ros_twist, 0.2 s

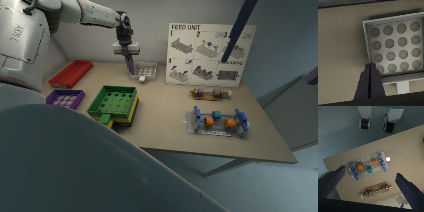R 402 -27 306, 0 0 -100, 0 100 0, 128. L 542 503 32, 0 0 -100, 50 -87 0, 2. Camera 135 41 408, 54 34 -77, 54 -84 0

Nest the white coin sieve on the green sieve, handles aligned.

right_twist: {linear: {x: 0.000, y: 0.000, z: 0.000}, angular: {x: 0.00, y: 0.00, z: 0.00}}
right_gripper: {position: 0.128}
left_twist: {linear: {x: 0.000, y: 0.000, z: 0.023}, angular: {x: 0.00, y: 0.00, z: 0.00}}
left_gripper: {position: 0.000}
